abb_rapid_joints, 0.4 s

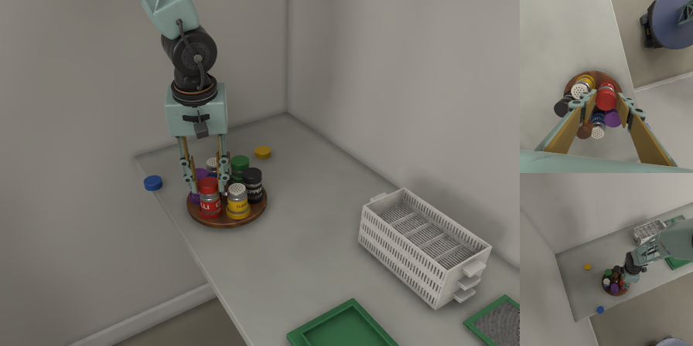R joints -13 39 119 20 18 -69, 692 187 119, 6 12 -99, -89 45 0, 49. Torso joints 166. Camera 406 -578 694, 40 72 -57, 86 -50 -3
MoveAbsJ [-12.8,38.6,119.5,20.0,18.0,-69.4], vmax, fine, tool0;
g_MoveTo 49.0;
Set_torso [166.4];

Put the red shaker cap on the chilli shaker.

MoveAbsJ [-12.8,40.2,119.6,22.1,16.5,-71.4], vmax, fine, tool0;
g_MoveTo 39.3;
